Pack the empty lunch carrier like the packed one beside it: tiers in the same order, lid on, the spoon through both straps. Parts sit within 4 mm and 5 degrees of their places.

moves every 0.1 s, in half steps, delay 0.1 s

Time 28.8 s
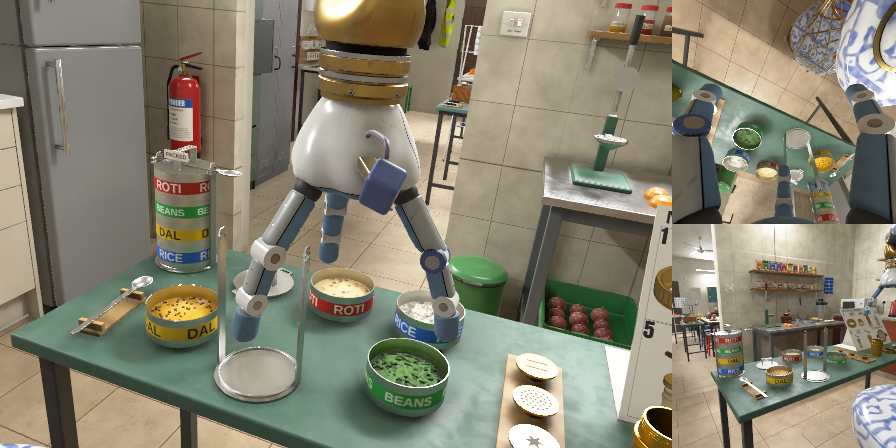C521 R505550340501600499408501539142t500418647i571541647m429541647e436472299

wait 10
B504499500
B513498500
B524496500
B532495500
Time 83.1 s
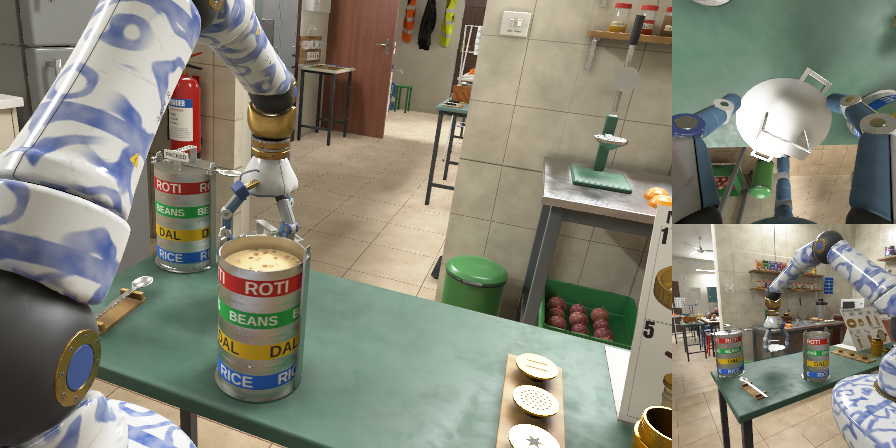C521 R479587454501600501445500584104t500439647i552530647m449528646e460494378

R509420443499540501500
R509424441497538500500
R509426438497538500500
R509428435500538500500
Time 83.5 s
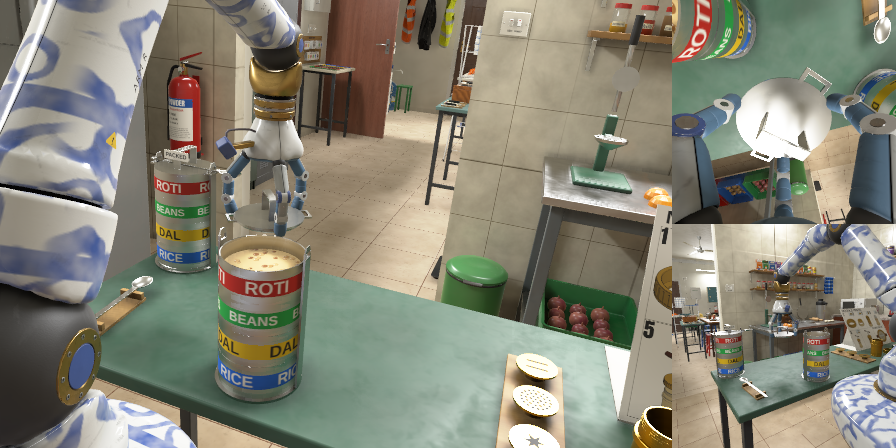C521 R481572443501600501468499595104t500439647i552530647m449528646e458486368

R509430429500538500500
R507436419497538500500
R507444408497538500500i482489499
R506468404499538501500
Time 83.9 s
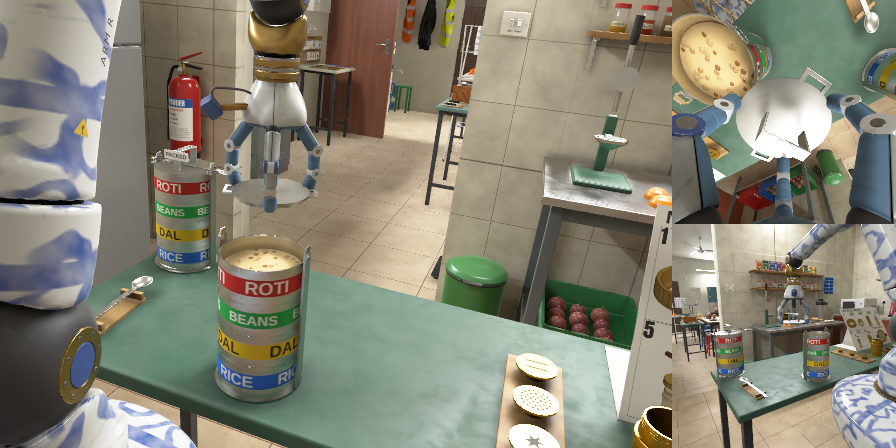C521 R482558428501600501497499600104t500439647i552530647m449528646e456477352

R504496402499538501500
R503522418497534500500
R503540443497528500500
R501536470497518500500
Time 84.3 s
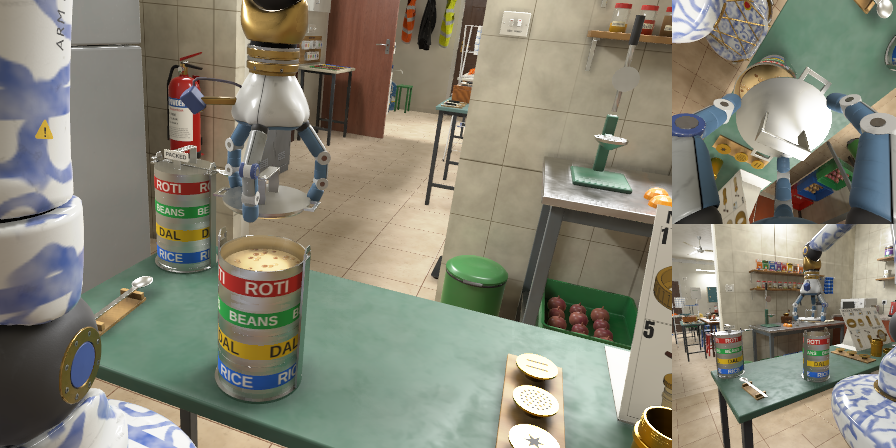C521 R483557406501600501527499596104t500439647i553529646m449528646e454472332

R500516489
hold
hold
hold
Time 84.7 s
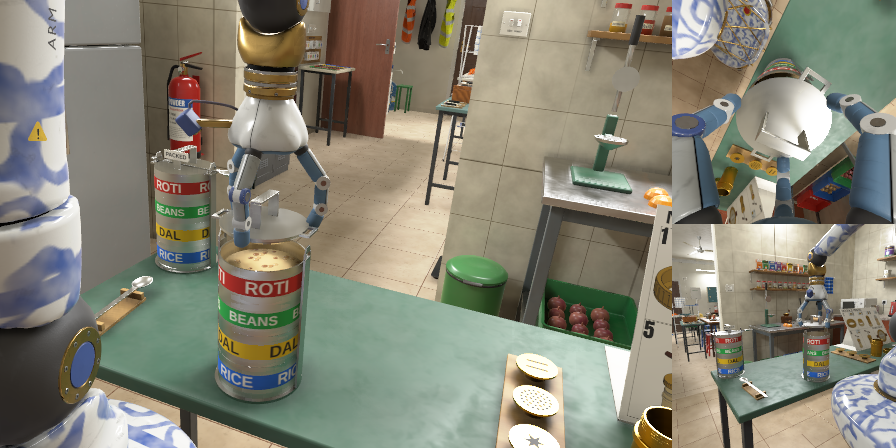C521 R483561404501600500532500595104t500439647i553529646m449528646e454472332

hold
R501508499500498500500
R501516496500496500500
R501518496
R500516497
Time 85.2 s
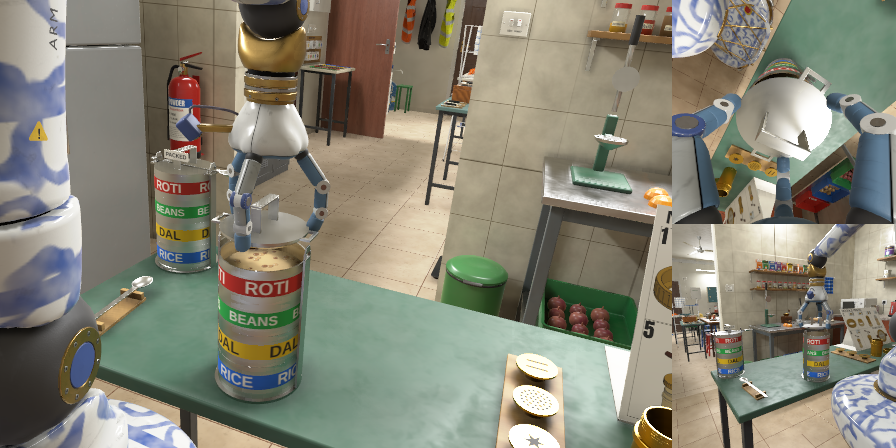C521 R483563404501600500530500595104t500439647i553529646m449528646e454472332

R500516500
R500516500
R500516500
R500516500
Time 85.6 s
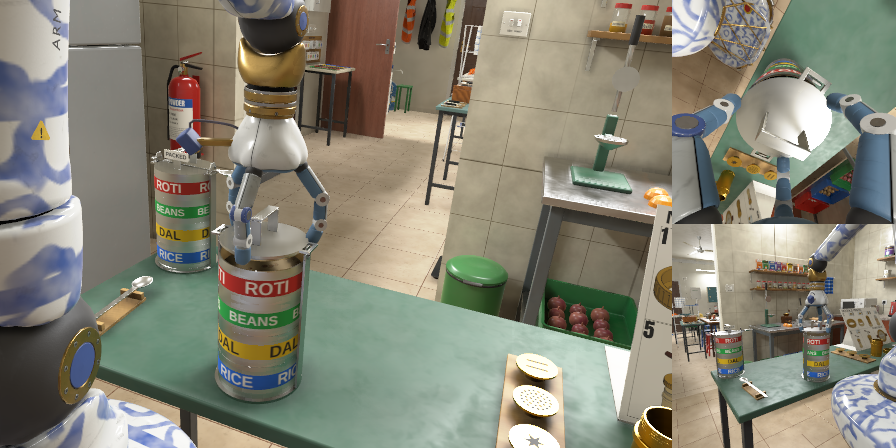C521 R483566403501600500530500595104t500439647i553529646m449528646e454472334

R500516500
R500514500
R500508500
hold
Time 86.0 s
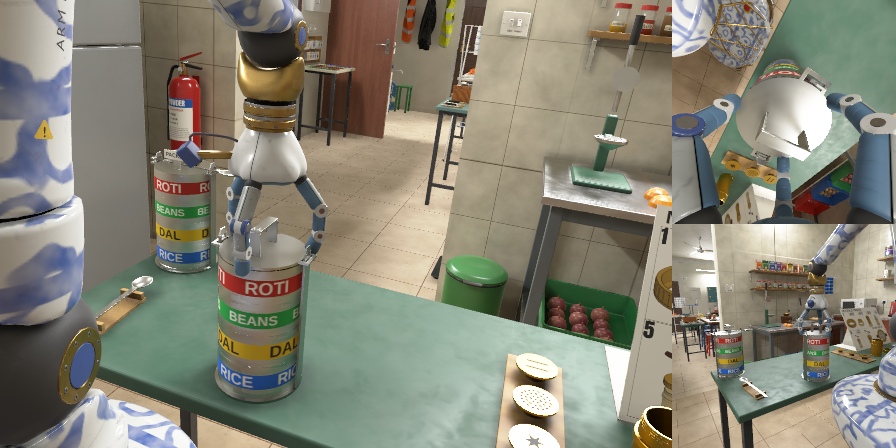C521 R483570403501600500530500595104t500439647i553529646m449528646e454473335

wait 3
R500502500t500507500i491494500m509495500
Rt500501500i500500501m500500501
Rt500499500i501500500m499500500
Rt500499500i501501500m499501500
Rt500498500i501501500m499501500
Rt500497500i502501500m498501500
Rt500492500i506504500m492505500
Rt500491500i508506500m490507500
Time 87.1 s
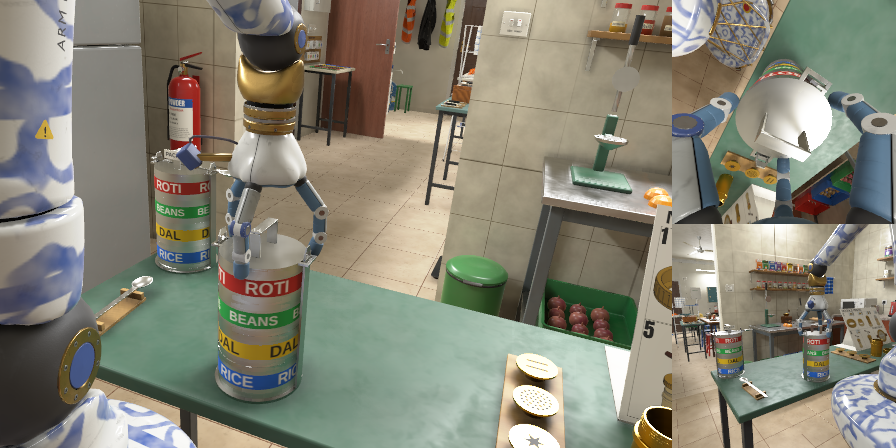C521 R483570403501600500530500595110t500436647i555530647m447530647e455473336

hold
hold
hold
hold
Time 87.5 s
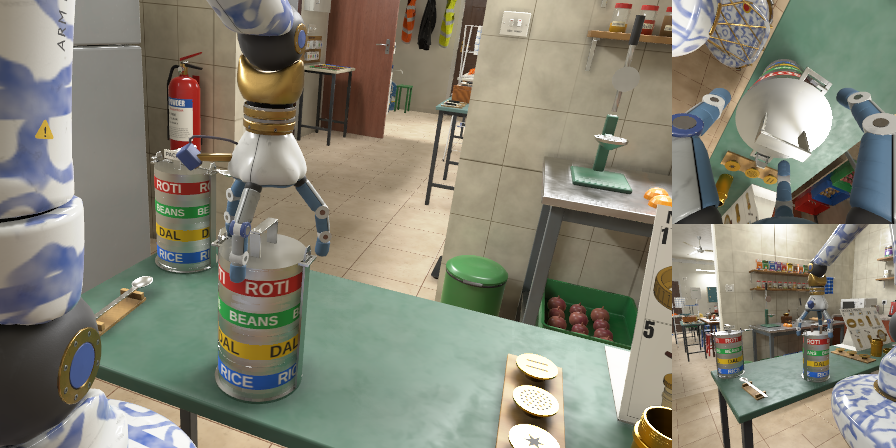C521 R483570403501600500530500595129t500427647i563536647m437536647e455473336

hold
hold
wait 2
R500480500t500507500i495498500m505497500
R499454501t500512500i490495500m510495500
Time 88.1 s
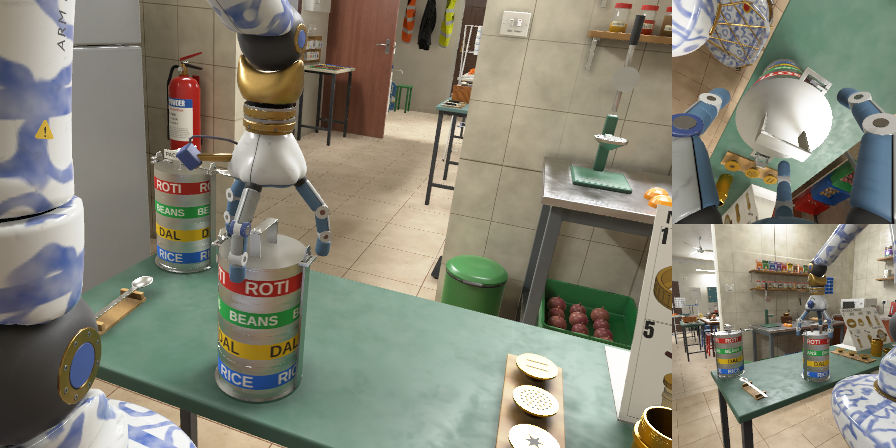C521 R483570403501600500530500595130t500427647i563536647m437536647e455473336

R493430507500504500500t500512500i490494500m510494500
R482420516500510500500i490494500m510494500
R459434535500518500500t500504500i490494500m510494500
R438458554500524500500t500504500i490494500m510494500
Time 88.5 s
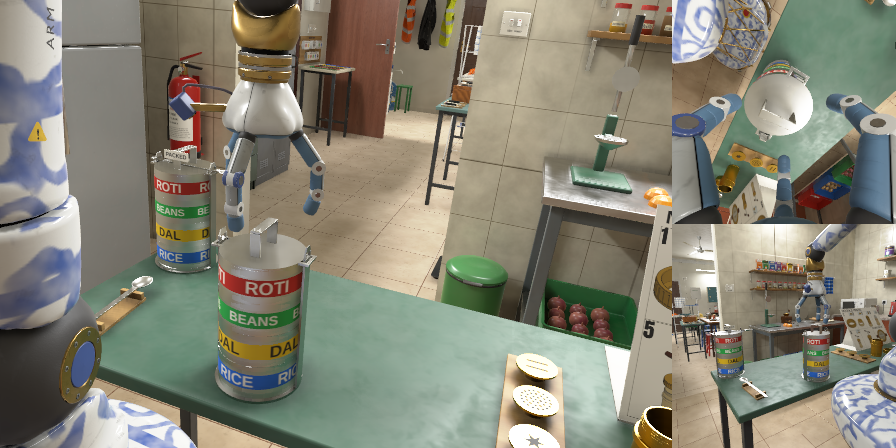C521 R479553407501600500537499593100t500440647i549528647m451528647e453472332

R426488565499526501500t500506500i490494500m510494500
R424512565500526503500t500508500i490494497m510494497
R426530562501524501500t500508500i490494493m510494493
R426538562501524499500t500508500i489494489m511494489
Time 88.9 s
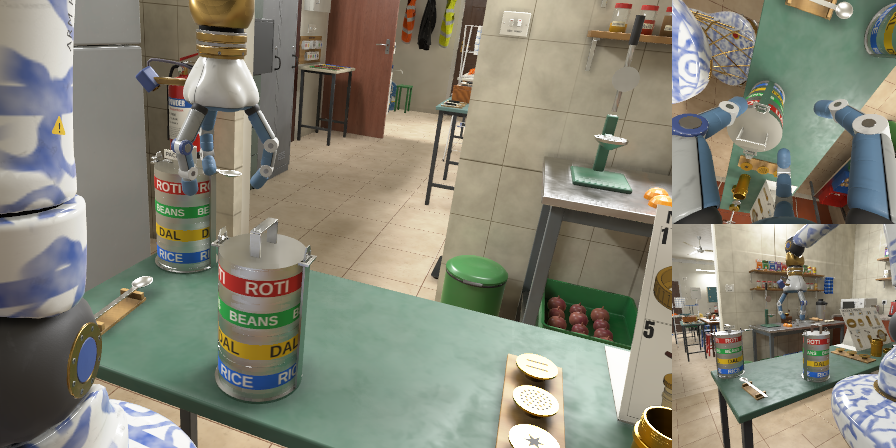C521 R463554421501600500555500584074t500449647i536521644m464521644e451474343

R428542561500526500500t500509498i490494489m510494489
R429548559501526501500t500511492i496498494m504498494e472522562
R432550559503526500500t500512489i497498496m503498496
R431552558503526500500t500512489i498499499m502499499
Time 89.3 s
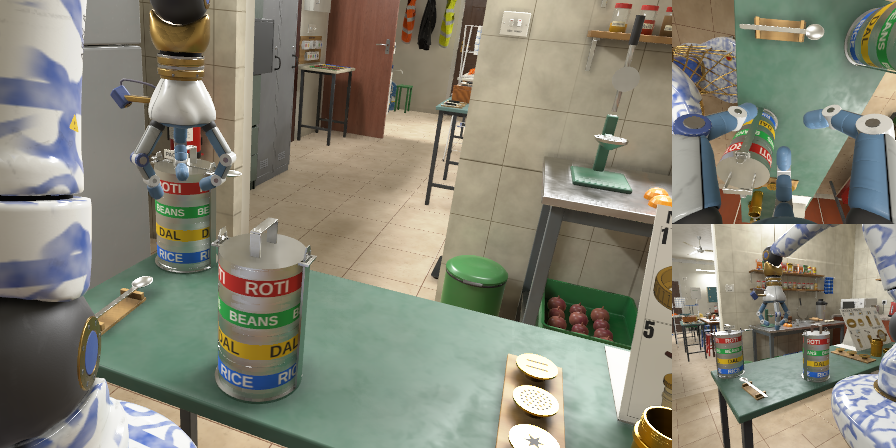C521 R449563433501600499568500573053t500460642i528516634m472516634e448478353

R433554558501526501500t500508498i497498498m503498498
R433556558501526501500t500497502i499500500m501500500
R436558555503526500500t500499499
R442560549503524500500t500502495
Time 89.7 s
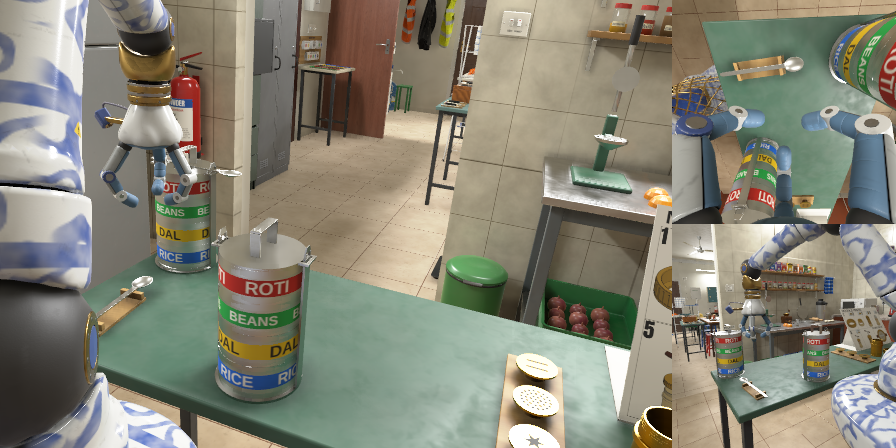C521 R434575446501600499581499558046t500466637i526515632m475515632e441485368

R456554538503518500500t500502498i497498499m503498499
R472544525501512501500t500504499i493496497m507496497
R489524511t500499500i500499500m500499500
R499508504t500501499i503502501m497502501
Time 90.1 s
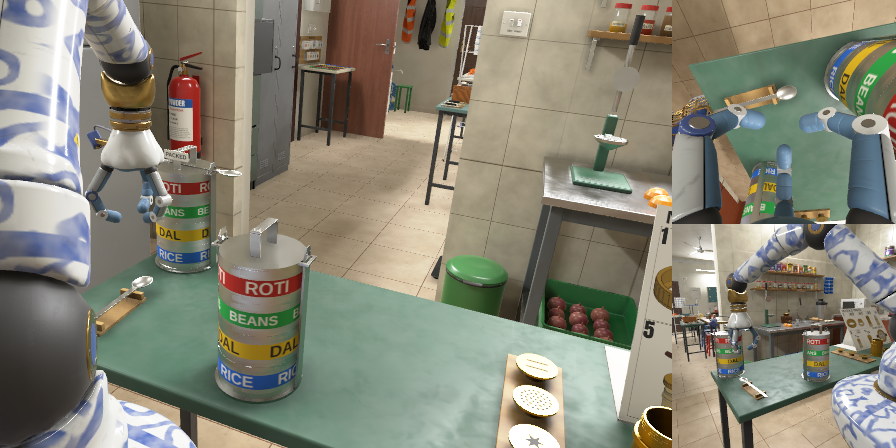C521 R425585453501600499588499548037t500470634i522513631m478513631e434495378

Rt500500499
hold
hold
hold
R501516501
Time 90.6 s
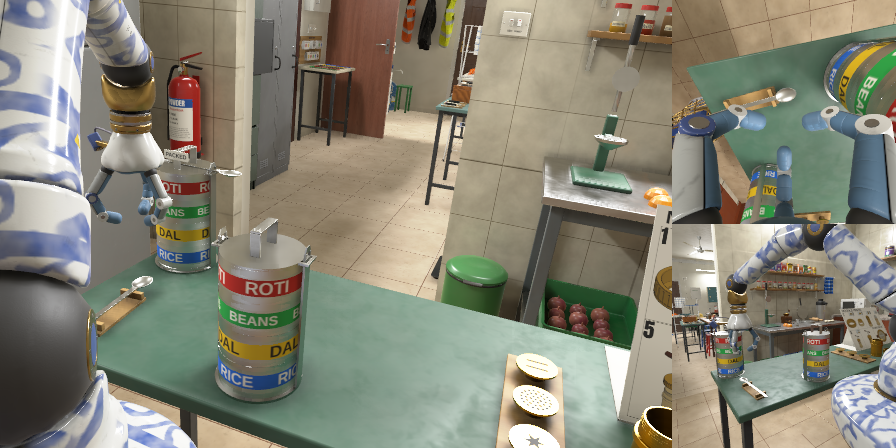C521 R425586453501600500588499548044t500470633i526515632m474515632e435495378

R503538503
R501560504
R501576504
R501580504
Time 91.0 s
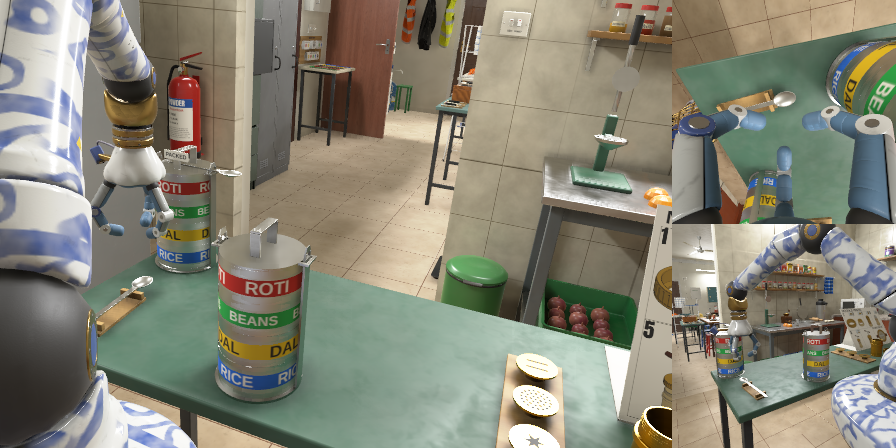C521 R426593454501600500588499548044t500470633i526515632m474515633e434497380

R501574501
R500558500
R499546499
R499532499
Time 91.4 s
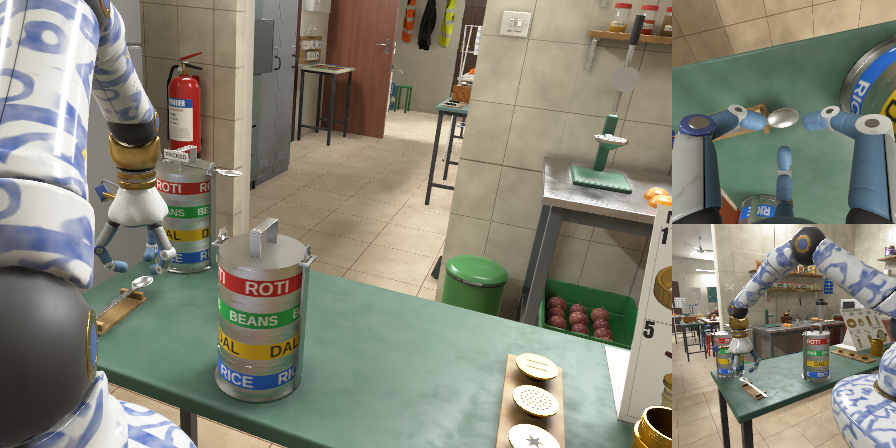C521 R426609455501600500588499548044t500470633i526515633m474515633e433504386

R500522500
hold
R500504500
R500500500
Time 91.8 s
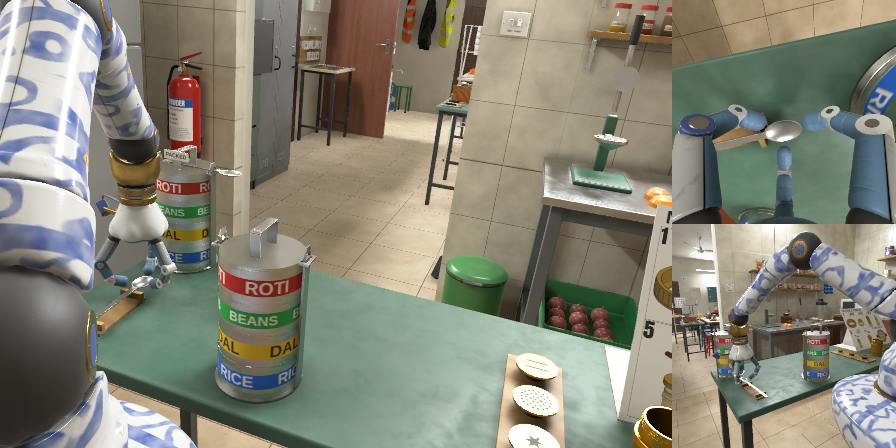C521 R426615455501600500588499548044t500470633i526515633m474515633e433506388

hold
hold
Rt500502500i496497500m504497500
hold
Rt500503500i496497500m504497500
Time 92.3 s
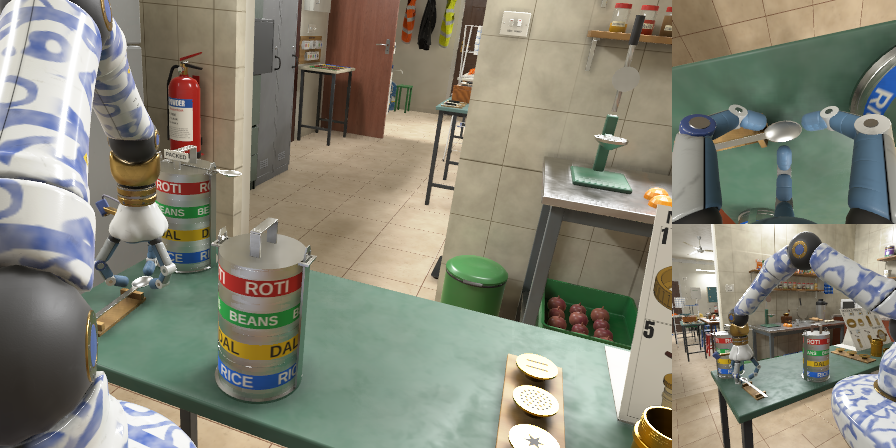C521 R426615455501600500588499548041t500471633i524514633m476514633e433506388

Rt500505500i496498500m504498500
Rt500505500i496498500m504498500
Rt500504500i496498500m504498500
Rt500503500i496498500m504498500
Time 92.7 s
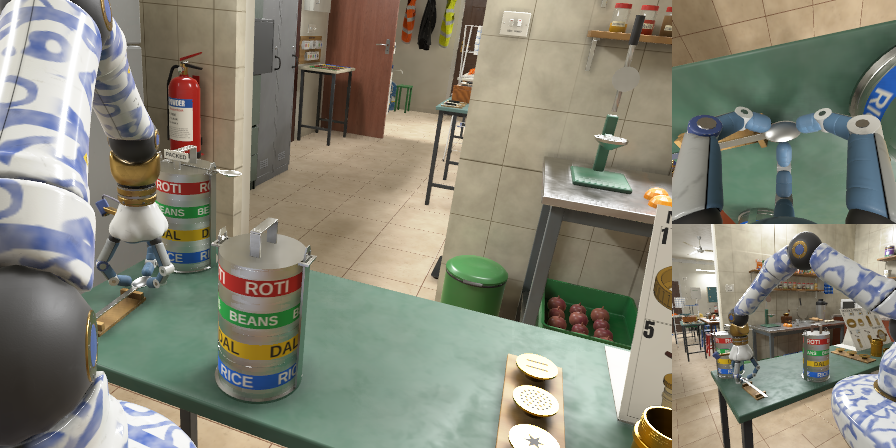C521 R426615455501600500588499548030t500476633i520511633m481511633e433506388

Rt500503500i496498500m504498500
Rt500499499i499499499m501499499
Rt500501498i497498497m503498497
hold
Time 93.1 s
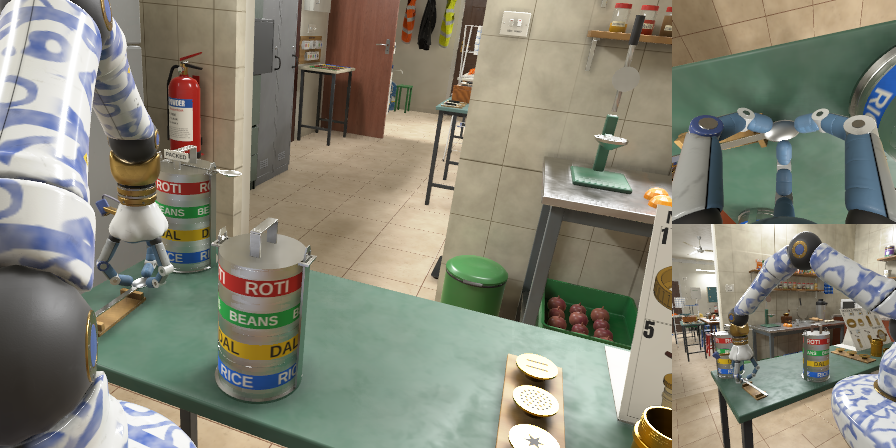C521 R426615455501600500588499548028t500477632i519510633m482510633e433506388

Ri497499498m503499498
hold
Rm503499499
hold
Rt500502500i498499499m502499499
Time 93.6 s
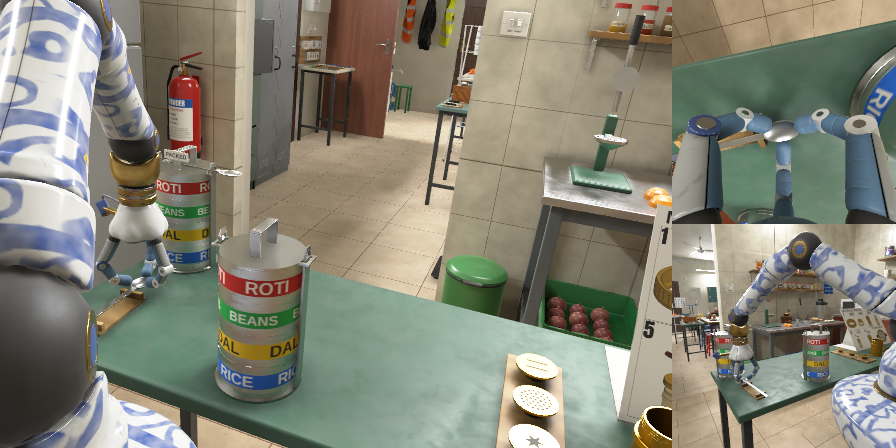C521 R426615455501600500588499548028t500477632i518510632m481510632e433506388

Rt500502501
hold
Rt500502500
Rt500503499
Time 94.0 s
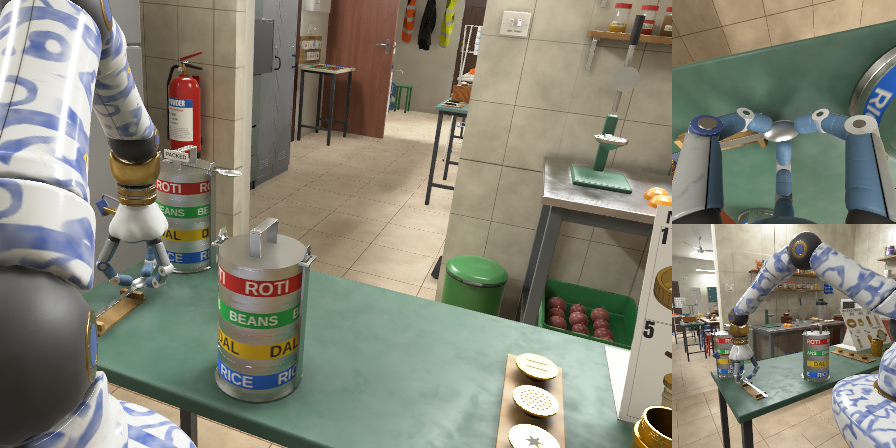C521 R426615455501600500588499548028t500477633i518510633m481510633e433506388

Ri499499499m501499499
hold
hold
hold
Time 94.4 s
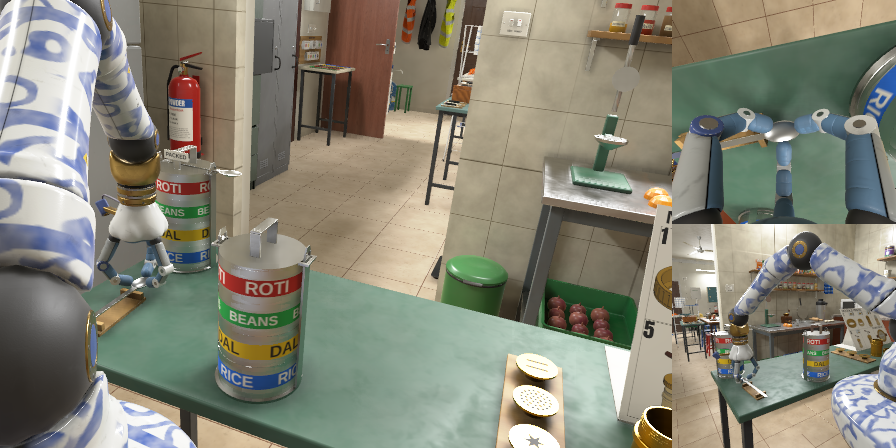C521 R426615455501600500588499548028t500478633i518511633m481511632e433506388

hold
R504478496501504501500
R510454487501508501500
R523432472500514500500
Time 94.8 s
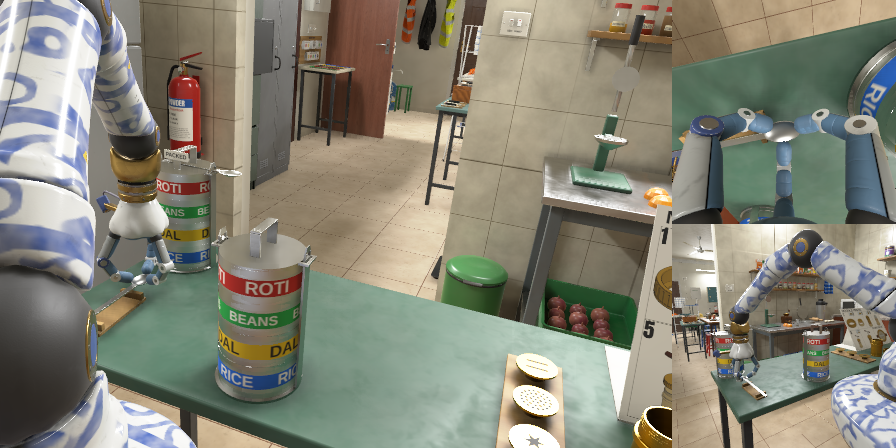C521 R426612454500600500589500546028t500478633i518510632m481511632e433505387

R534418460499522499500
R541412453499526499500
R545416449500528500500m501499500
R551420446500532500500
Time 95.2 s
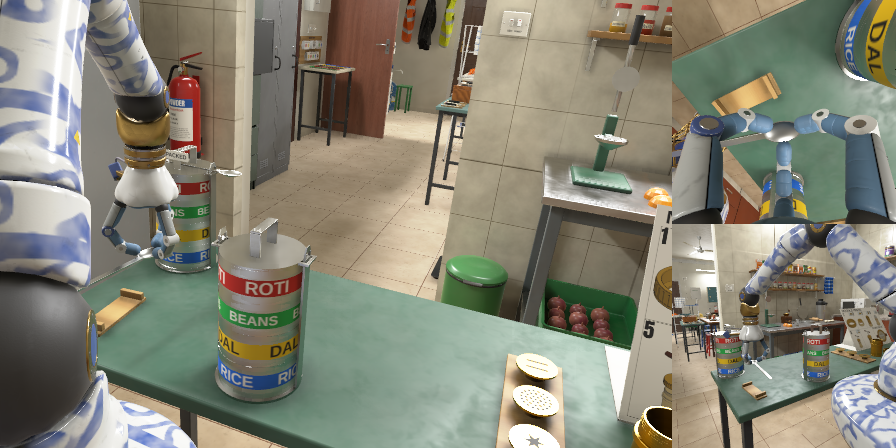C521 R434594445501600501595499531028t500478633i518510632m481511633e436493376

R555420445499532499500
R557422444497532500500
R559426446497534500500
R564428451497534500500
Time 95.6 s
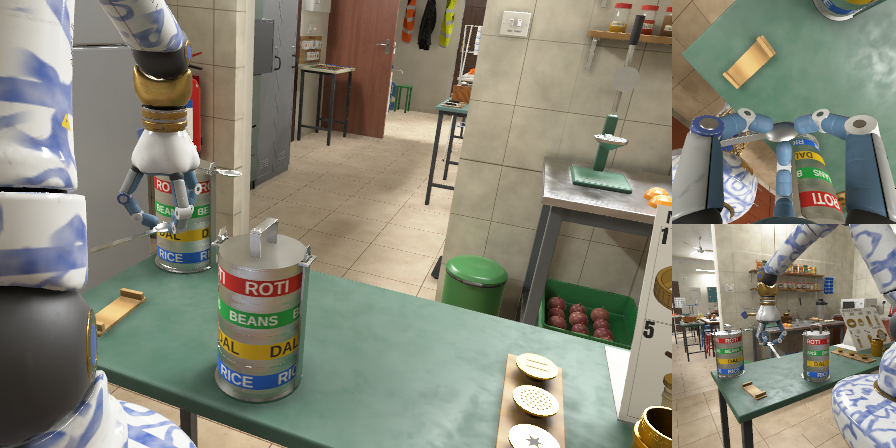C521 R447575432500600501600500504027t500478633i518510632m481511633e443479357

R567428453497532500500
R572430456499530499500
R579436461499530499500
R588444463497528500500
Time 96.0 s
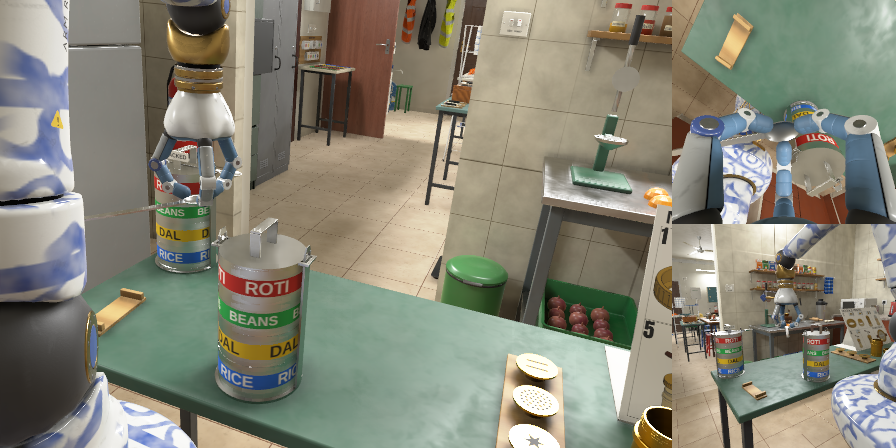C521 R460562423501600501599500484027t500478633i518510632m481511633e447475347

R591452466497528500500
R595462468499528499500
R599472466499528499500
R602480463499530499500
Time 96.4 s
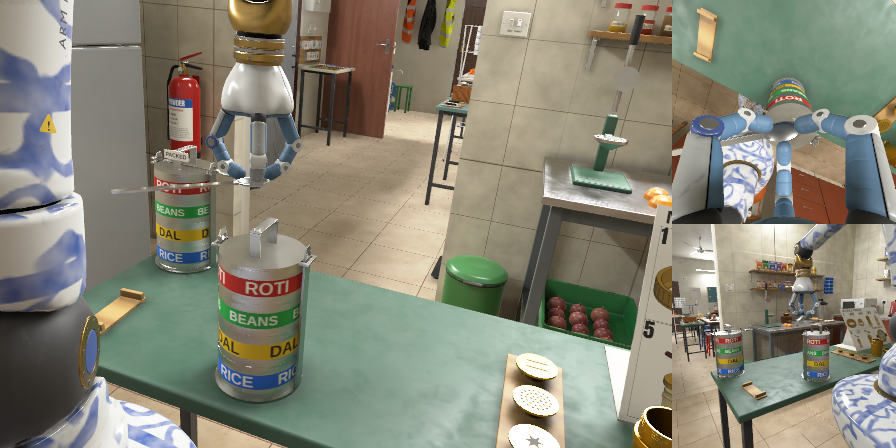C521 R481552415501600500593500463027t500478633i518510632m481511633e452473340

R599486461499530499500
R598492459499530499500
R598498456500530500500
R598502454500532500500
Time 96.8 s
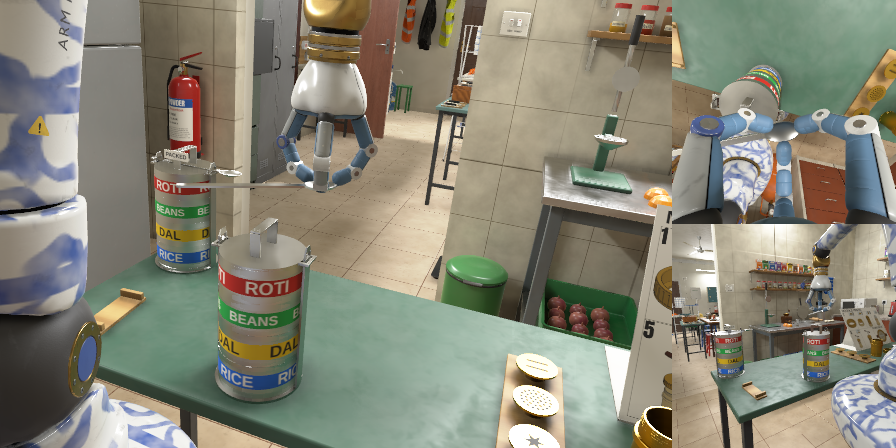C521 R505550405500600500580500441027t500478633i518510632m481511633e456474341

R596506452499532499500
R595510454499532499500
R593516452500532497500
R592526451500530497500e527516538
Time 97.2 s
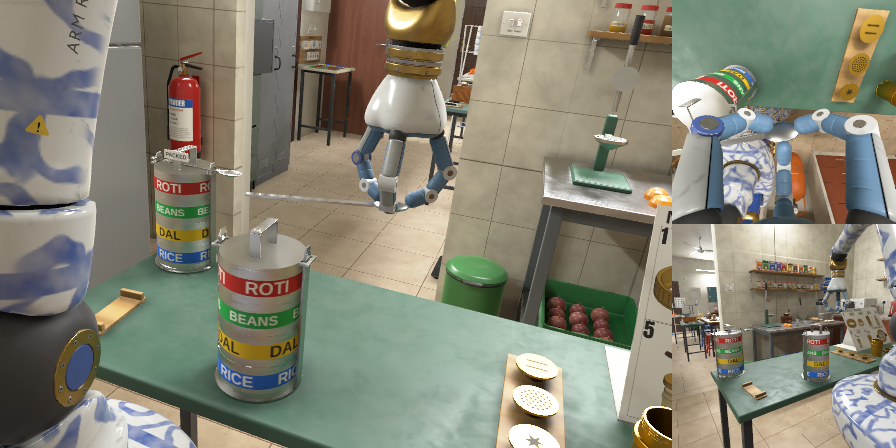C521 R526552394500600500563500423027t500478633i518510632m481511633e462476346

R589534453499530499500e532520544
R579550461499528499500e538522541
R568562463501524499500e538524535
R542562475501514499500e530520527
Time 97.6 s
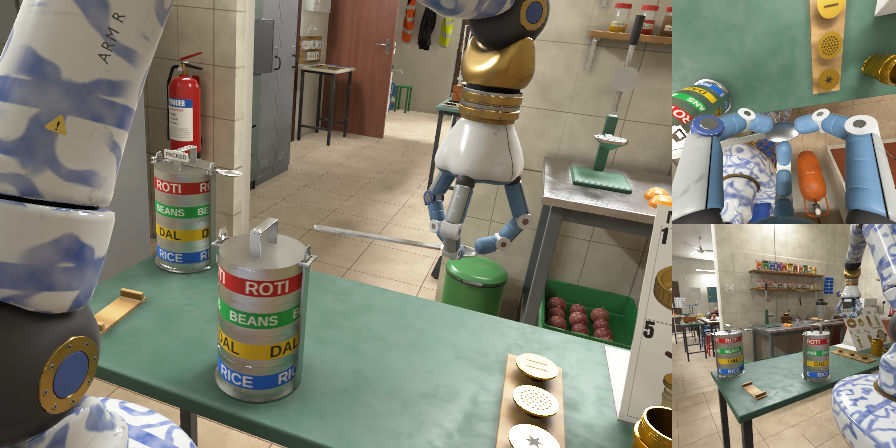C521 R542561385500600499548499412027t500478633i518510632m481511633e468479353

R518552487499506499500
R504530496
hold
R499500501501500499500
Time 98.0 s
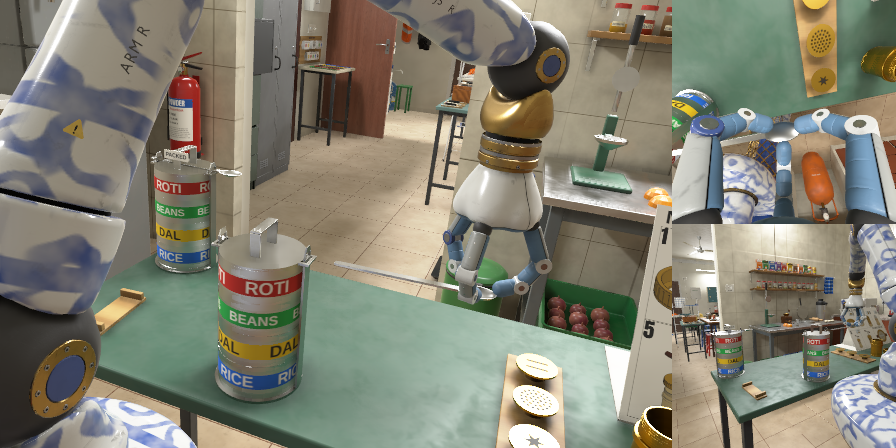C521 R546570383500600499544499410027t500478633i518510632m481511633e473483358

hold
hold
hold
R492498503499500501500
R482498507497498503500
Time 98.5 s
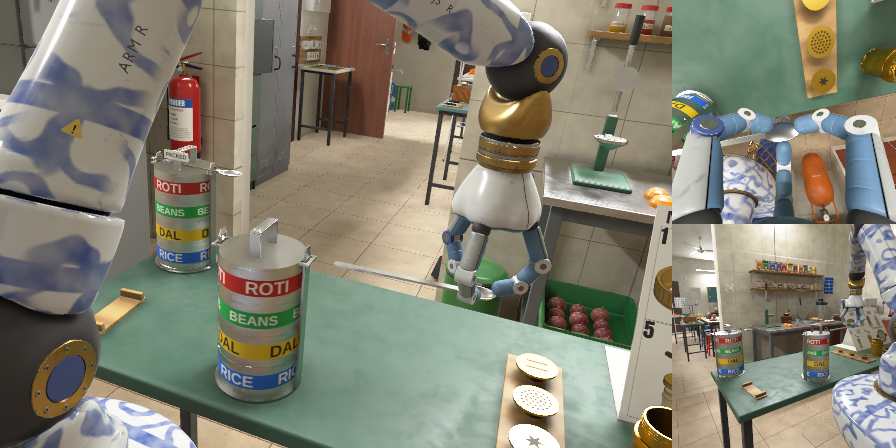C521 R546570383500600499543499410027t500478633i518510632m481511633e472482358

R477498508499496504500
R477498508499496504500
R480498506
R482500507
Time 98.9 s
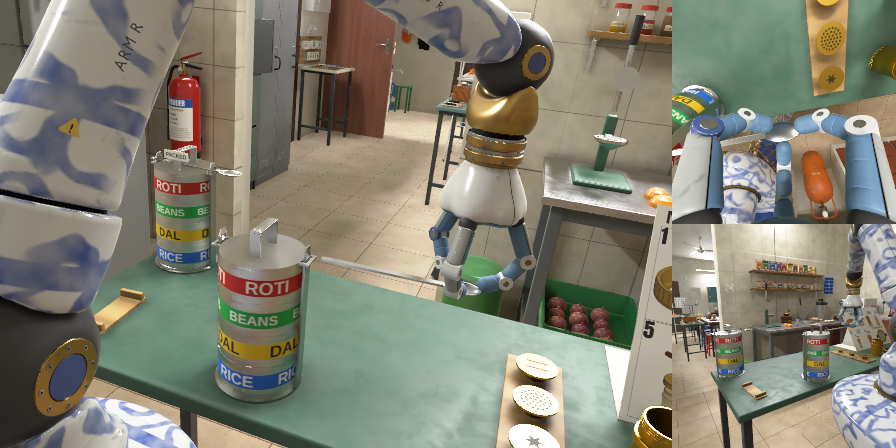C521 R542570384498600498545499411027t500478633i518510632m481511633e471482357

R483500506
R484500504
R492498503
hold
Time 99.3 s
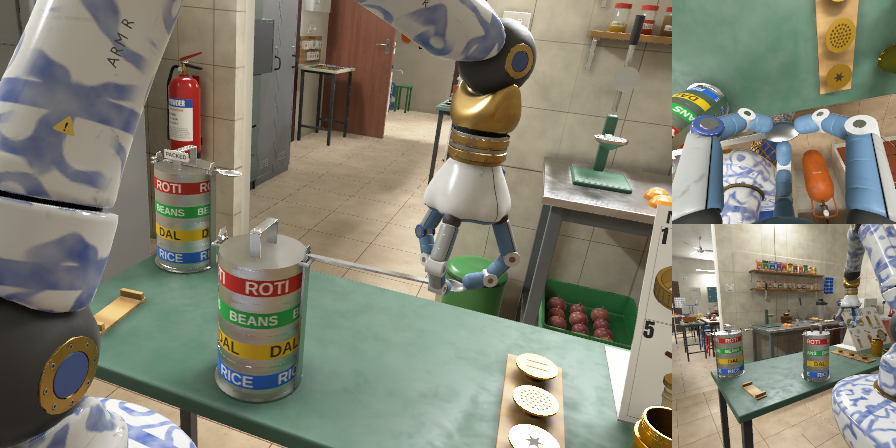C521 R538570386498600498546499411027t500478633i518510632m481511633e468481356

R500500500
hold
hold
R480500506499500501500
R459502513
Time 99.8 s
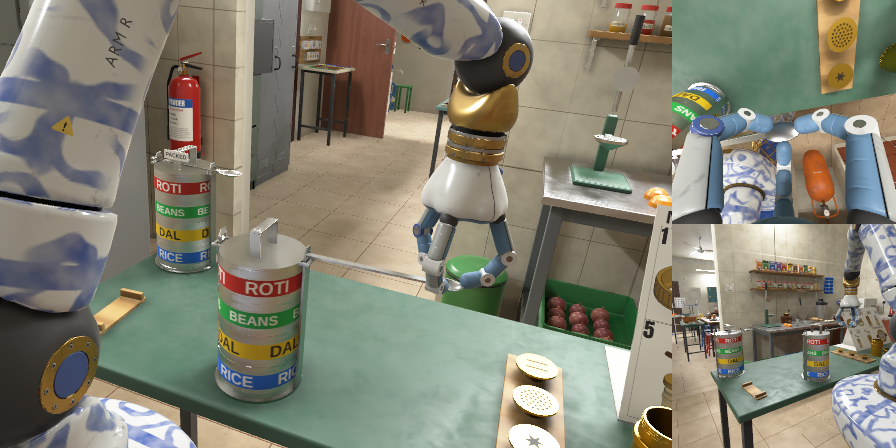C521 R537570386498600498545499411027t500478633i518510632m481511633e467480356

R446502517500500503500
R442502518
R436502518
R433500521
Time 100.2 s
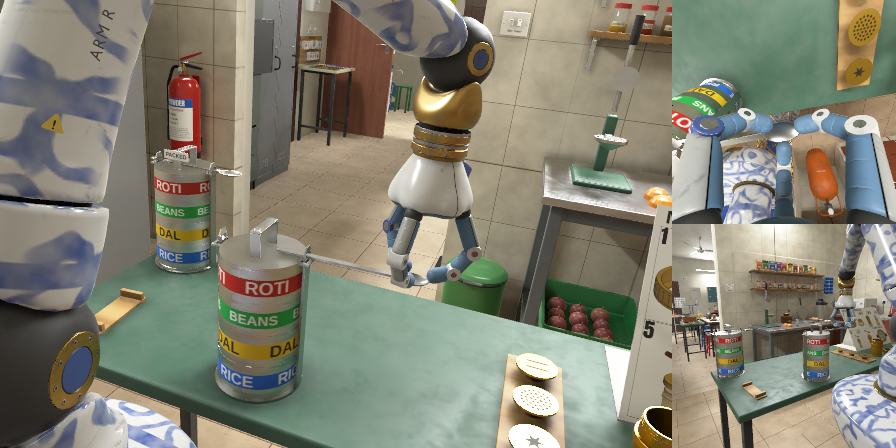C521 R527571389497600497546499411027t500478633i518510632m481511633e463478353

R441498520
R450500515
R465500510
R476500507
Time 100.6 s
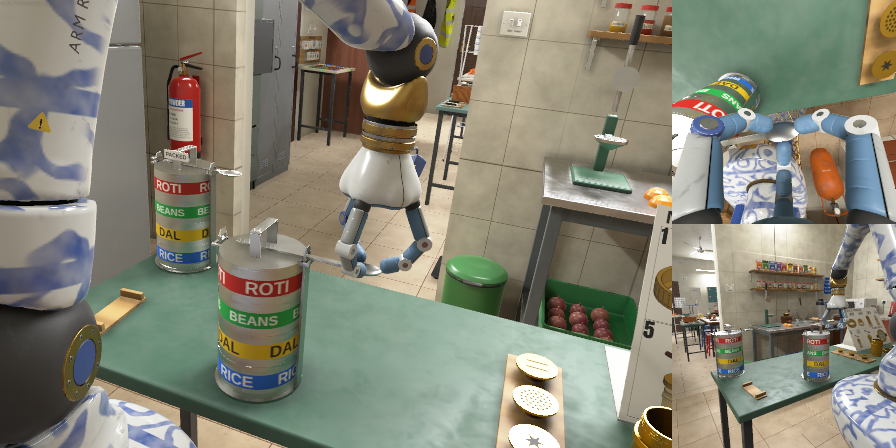C521 R513571394497600497546499411027t500478633i518510632m481511633e458475347

R482500507
R480498508
R479498507
R477500506
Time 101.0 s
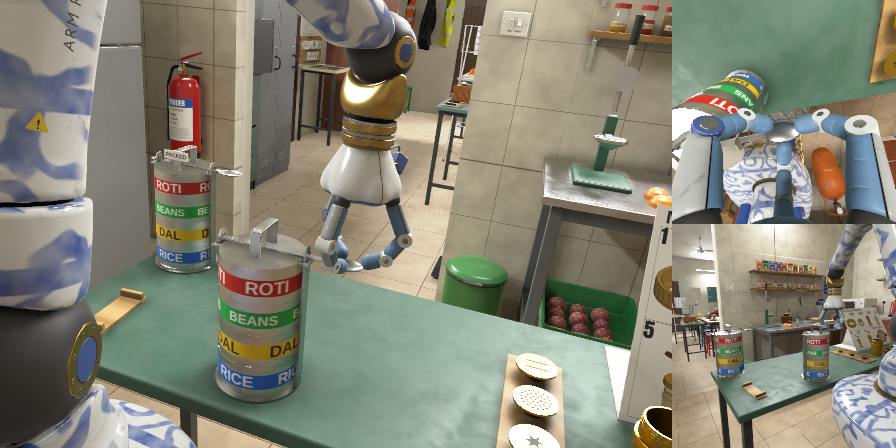C521 R509571395497600497546499411027t500478633i518510632m481511633e457475346

hold
R496498501
hold
hold
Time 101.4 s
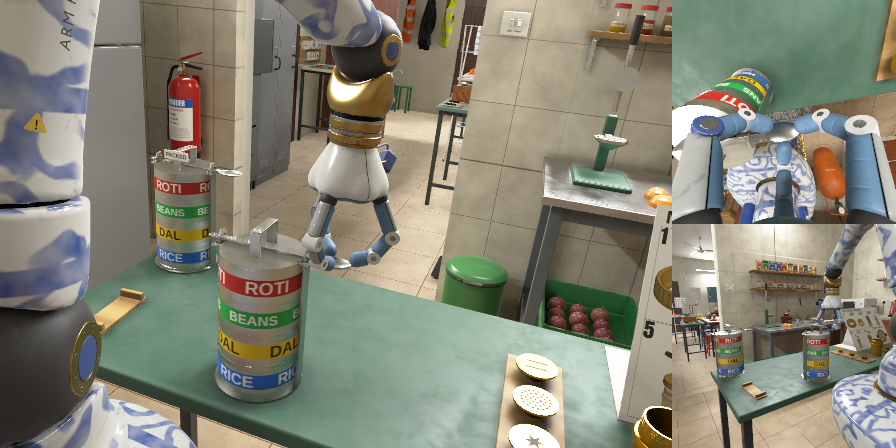C521 R506571396497600497546499411027t500478633i518510632m481511633e456475345

hold
R500500500499500499500t500501500m501499500
Rt500500499i499500500m501500500
Rt500499500i501501500m499501500
Rt500498500i502501500m498501500
